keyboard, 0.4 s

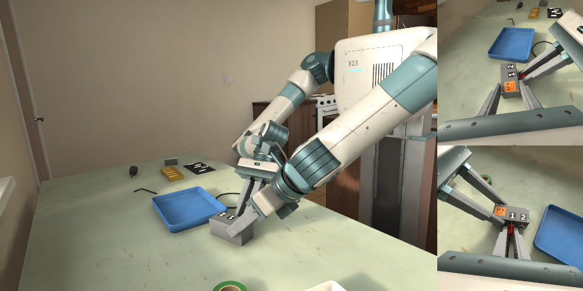R 30 359 666, -44 74 -51, -76 0 65, 16. L 25 341 608, -53 70 47, 66 0 75, 50. Camera 380, -2 23 97, 100 8 0

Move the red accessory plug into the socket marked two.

R> d6 f1 w7 x16 L> a2 s2 k1 q1 x10
